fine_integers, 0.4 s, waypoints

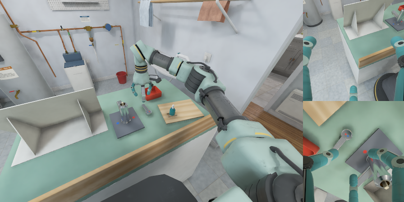R 615 -216 161, 1 0 -100, -25 97 0, 64, tips 0 -40 146, 34 20 146, -35 20 147. L 211 501 330, 82 -25 -51, -4 -92 40, 142, tips 0 82 147, 71 -41 147, -71 -41 147. Base. Head -25 39. Camera 103 -35 555, 71 -33 -63, -42 -91 0
61466,-21611,16052,-3952,31074,-41,6391,0,-4004,14619,3447,1969,14637,-3471,2014,14666,21144,50145,33041,24299,2193,12930,14210,0,8201,14656,7109,-4105,14653,-7110,-4105,14652,0,0,0,-4299,6732

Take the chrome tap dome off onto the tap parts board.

61246,-12119,20185,505,31382,-48,6391,0,-3992,14699,3462,1967,14630,-3478,2033,14587,21167,50198,33014,24307,2187,12926,14210,0,8202,14656,7110,-4105,14652,-7111,-4105,14652,-2,-17,0,-4297,6731
